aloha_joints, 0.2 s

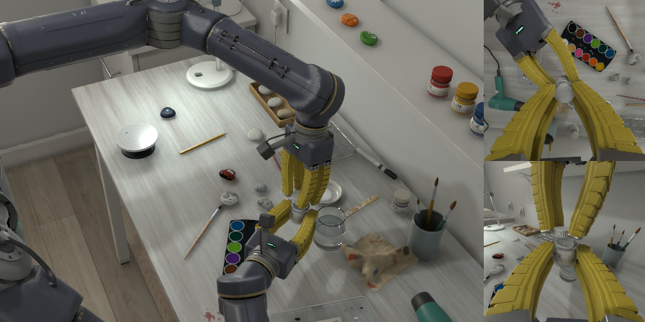R joints 44 35 -84 105 -42 -43 -63, 626 -15 163, 81 58 -2, 58 -81 -1, 34. L joints 86 12 -96 76 126 -97 99, 626 -11 207, -13 -9 -99, -13 99 -7, 24. Camera 128 -846 1168, 30 68 -67, 91 -41 -1
[1.497, 0.218, -1.673, 1.330, 2.201, -1.697, 1.735, 0.22, 0.761, 0.605, -1.465, 1.833, -0.734, -0.757, -1.103, 0.31]

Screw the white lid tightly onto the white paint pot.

[1.496, 0.221, -1.676, 1.347, 2.196, -1.690, 1.745, 0.02, 0.761, 0.604, -1.464, 1.833, -0.736, -0.757, -1.103, 0.22]
